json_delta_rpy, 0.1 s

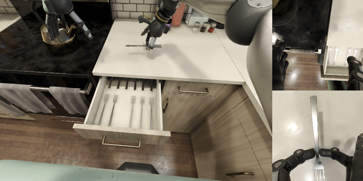R 719 1 199, 7 36 -93, 99 9 11, 6, tips 0 -14 128, 23 90 139, 0 11 130, -23 93 137. L 594 314 314, 0 0 -100, 0 -100 0, 126, tips 0 76 145, 23 -74 147, 0 -74 147, -23 -74 147. Camera 130 8 572, 61 5 -79, 8 -100 0

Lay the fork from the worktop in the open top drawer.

{"right": {"position": {"x": -13.6, "y": 5.5, "z": 1.1}, "rotation": {"roll": -0.2, "pitch": -0.3, "yaw": 3.9}, "grip": 0.03}}
